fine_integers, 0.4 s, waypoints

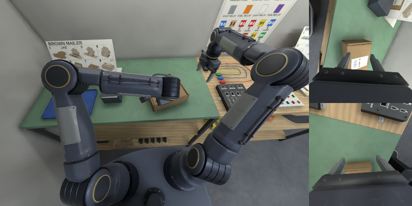R 524 -391 168, 0 0 -100, -98 -20 0, 97. L 411 -78 176, 56 11 -82, 81 16 57, 60. Base. Head -9 56. Camera 43 -13 652, 55 -9 -83, -16 -99 0
52381,-39105,16797,-24275,19903,30,9651,41057,-7824,17581,16984,20783,6469,6015,0,0,0,-1579,9789

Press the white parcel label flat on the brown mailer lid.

52427,-38974,16793,-24276,19918,7,9651,40991,-7711,17505,16981,20787,6494,6015,-2,5,3,-1600,9784
